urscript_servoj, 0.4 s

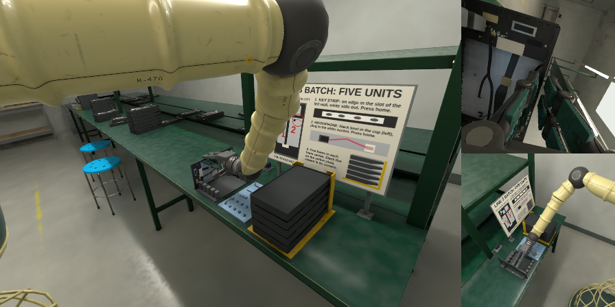R joints 95 30 35 89 64 -50 -70, 783 -27 121, 20 97 -12, 3 11 99, 12. Torso joints 725. Camera 192 -614 503, 71 57 -41, 59 -80 -9
servoj([1.6556, 0.5320, 0.6105, 1.5612, 1.1153, -0.8737, -1.2203])
rq_move(228)
set_torso([0.725])

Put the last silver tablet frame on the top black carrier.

servoj([1.6490, 0.5203, 0.6213, 1.5556, 1.1231, -0.8640, -1.2231])
